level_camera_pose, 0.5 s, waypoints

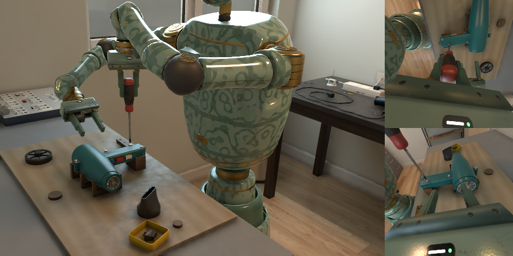R -295 466 1116, 56 42 -71, -78 -1 -62, 56. L -174 334 1093, 0 100 -1, -96 0 -28, 29. Base. Camera 586, 1 37 93, 100 -4 0
R426617529556542429422499438056 L457584523500600499404500472029 B500500500

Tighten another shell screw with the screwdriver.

L456584523499600499475499403001
